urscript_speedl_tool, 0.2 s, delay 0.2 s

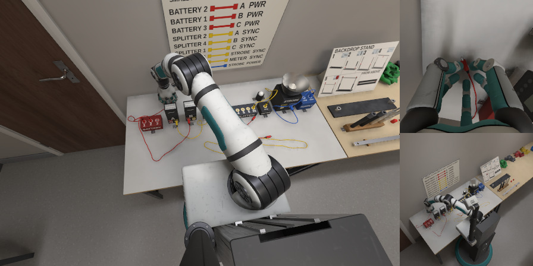R -192 855 655, 3 100 6, -48 7 -87, 31, tips 0 -23 147, 22 -7 147, 14 19 147, -14 19 147, -22 -7 146. Base. Camera 1659, 0 90 44, 100 0 0

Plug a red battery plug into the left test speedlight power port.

speedl(in_tool([0.008, -0.008, 0.019, -0.02, 0.01, 0.63]), a=5)
rq_move(204)
set_thumb([0.000, 0.000, 0.000])
set_index([0.000, 0.000, 0.000])
set_middle([0.000, 0.000, 0.000])
set_ring([0.000, 0.000, 0.000])
set_little([0.000, 0.000, 0.000])
set_base([0.000, 0.000, 0.00])
